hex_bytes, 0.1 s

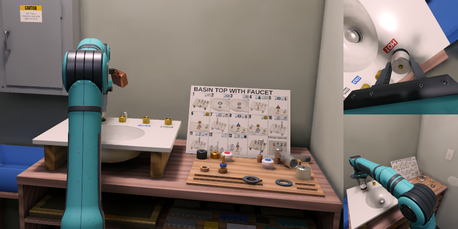R -292 334 1636, 0 100 0, -80 0 59, 48. Base. Camera 1328, 1 21 98, 100 -3 0

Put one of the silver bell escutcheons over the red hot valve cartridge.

7FF7FD81B8008008009E0800800800
